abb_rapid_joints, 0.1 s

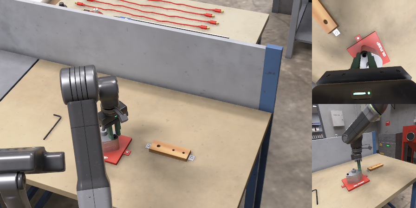R joints -30 42 82 0 56 147, 543 203 86, 0 0 -100, -89 46 0, 21. Torso joints 481. Base. Camera -618 -512 1443, 67 31 -67, 38 -92 -5
MoveAbsJ [-29.9,42.0,82.4,0.0,55.7,147.1], vmax, fine, tool0;
g_MoveTo 21.0;
Set_torso [481.3];
Set_base [0.0,0.0,0.0];

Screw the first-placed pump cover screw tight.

MoveAbsJ [-30.0,42.0,82.3,-0.1,55.8,119.7], vmax, fine, tool0;
